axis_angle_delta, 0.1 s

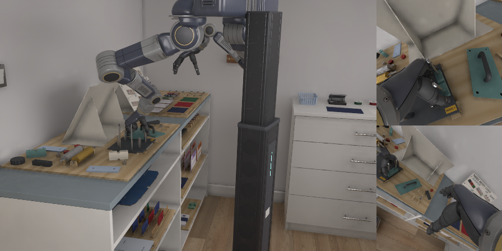R 387 -301 299, 0 0 -100, 94 34 0, 96, tips 15 -12 123, 21 106 124, 4 106 125, -13 107 122, -28 104 102. L 458 16 46, 2 -31 -95, -94 -32 8, 55, tips 15 1 124, 15 -94 125, 6 -45 63, -10 -43 56, -22 -42 51. Base. Camera -606 1368 569, 49 -83 -27, -86 -51 1

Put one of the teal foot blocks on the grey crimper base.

right position: 0.0 0.0 0.0
left position: 0.0 -0.1 0.0; gripper: 5.9; thumb: 0.0 0.3 0.0; index: 0.0 -0.1 0.0; middle: 0.0 0.2 0.8; ring: 0.0 0.2 0.5; little: 0.0 0.2 0.5
base: 0.0 0.0 0.0
